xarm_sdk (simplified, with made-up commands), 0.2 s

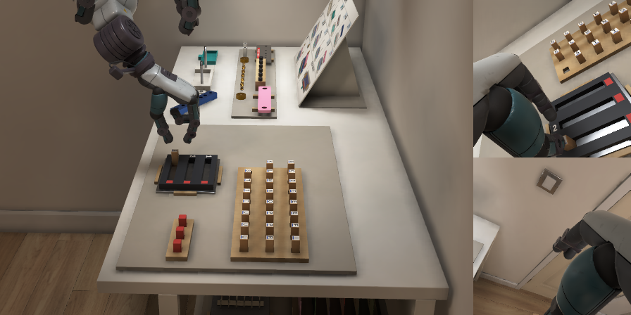R 668 -182 524, 0 0 -100, 100 0 0, 119, tips 21 -14 152, 30 130 154, 6 130 155. L 551 350 95, 0 2 -100, -97 -25 -1, 9, tips 21 -37 153, 23 -79 155, 9 -54 93. Camera 984 -1036 768, -19 87 -45, 98 21 -1
right.set_servo_cartesian([668.0, -181.9, 523.6, 179.9, 0.0, 90.0])
right.set_gripper_position(850)
right.move_thumb(21.3, -13.6, 151.9)
right.move_index(30.0, 129.6, 153.6)
right.move_middle(5.7, 130.3, 154.5)
left.set_servo_cartesian([551.2, 349.9, 95.0, -179.6, 0.8, -75.8])
left.set_gripper_position(67)
left.move_thumb(20.9, -36.9, 152.8)
left.move_index(23.5, -79.5, 154.7)
left.move_middle(8.9, -53.9, 93.1)

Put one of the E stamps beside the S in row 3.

right.set_servo_cartesian([669.0, -182.3, 522.0, 180.0, 0.0, 90.0])
right.move_index(30.0, 129.5, 153.6)
right.move_middle(5.7, 130.2, 154.5)
left.set_servo_cartesian([590.8, 331.8, 100.7, -179.7, 1.0, -76.0])
left.move_thumb(21.0, -36.7, 152.8)
left.move_index(23.4, -79.2, 154.6)
left.move_middle(8.8, -54.0, 92.6)
